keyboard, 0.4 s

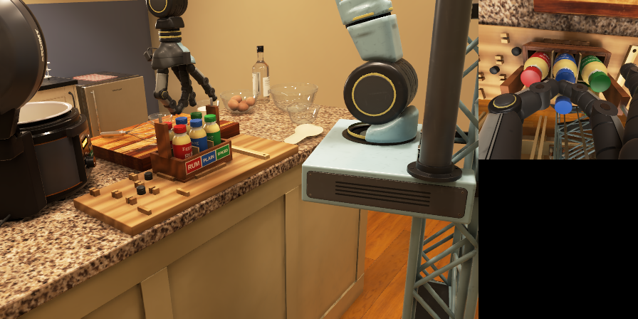R -188 266 1171, -1 100 -2, 63 2 78, 0, tips 0 -9 174, 30 93 176, 0 6 177, -30 120 160. Camera 470, -2 34 94, 100 5 0

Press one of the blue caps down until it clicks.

> a18 f18 s23 thumb 0 -2 1 index 0 -2 1 middle 0 2 2 ring 0 14 -10
